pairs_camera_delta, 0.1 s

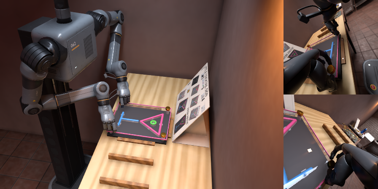R -164 182 1385, 0 80 60, 28 57 -77, 16, tips 17 24 107, 26 70 109, 6 44 72, -13 40 63. L -117 58 1560, -2 81 59, -32 -56 76, 18, tips 18 -22 108, 26 -69 109, 6 -44 69, -13 -41 61. Base. Camera 1006, 1 -81 -59

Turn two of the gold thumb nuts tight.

R: position x=+0 y=+0 z=+0 rotation rx=+0.0 ry=-2.4 rz=-1.8 grip=+1 thumb thumb_x=+0 thumb_y=+0 thumb_z=+0 index index_x=+0 index_y=+0 index_z=+0 middle middle_x=+0 middle_y=+0 middle_z=+2 ring ring_x=+0 ring_y=+0 ring_z=+2 | L: position x=+0 y=+0 z=-1 rotation rx=+0.0 ry=-2.4 rz=-1.8 grip=-1 thumb thumb_x=+0 thumb_y=-2 thumb_z=+0 index index_x=+0 index_y=+0 index_z=+0 middle middle_x=+0 middle_y=+0 middle_z=+0 ring ring_x=+0 ring_y=+0 ring_z=+0 | base forward=+0 left=+0 turn_left=+0.0
